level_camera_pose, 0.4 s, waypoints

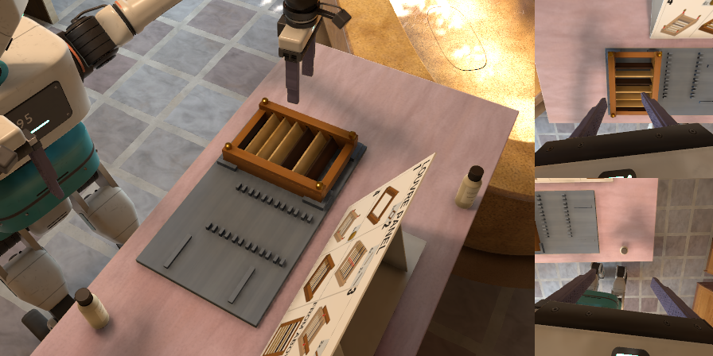R -406 691 462, 0 100 0, -64 0 -77, 128. L 45 809 877, 1 100 0, -37 0 -93, 80. Base. Camera 1023, -3 79 61, 100 3 0
R399673366500600500436500423128 L511702469501600500463500407080 B500500500

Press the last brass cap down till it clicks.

L510701470499600500463500407128
